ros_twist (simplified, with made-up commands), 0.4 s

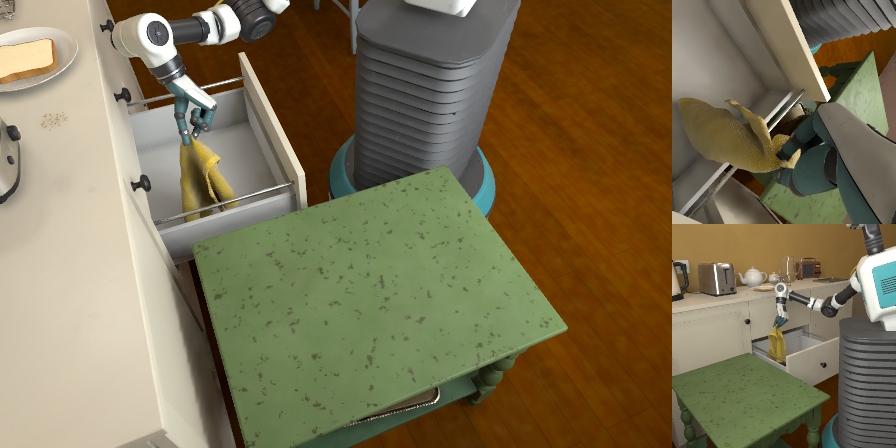R 570 -333 671, 55 7 -83, -71 57 -42, 0, tips 8 35 125, 17 48 125, 6 45 63, -10 43 56, -22 42 51. Camera 1096 311 1383, -53 -29 -80, -48 88 0

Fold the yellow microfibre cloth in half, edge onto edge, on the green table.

twist: {linear: {x: -0.020, y: 0.011, z: 0.123}, angular: {x: 0.12, y: -0.09, z: -0.19}}
gripper: {position: 0.000}
thumb: {thumb_x: 0.000, thumb_y: 0.000, thumb_z: 0.000}
index: {index_x: 0.000, index_y: 0.000, index_z: 0.000}
middle: {middle_x: 0.000, middle_y: 0.000, middle_z: 0.000}
ring: {ring_x: 0.000, ring_y: 0.000, ring_z: 0.000}
little: {little_x: 0.000, little_y: 0.000, little_z: 0.000}
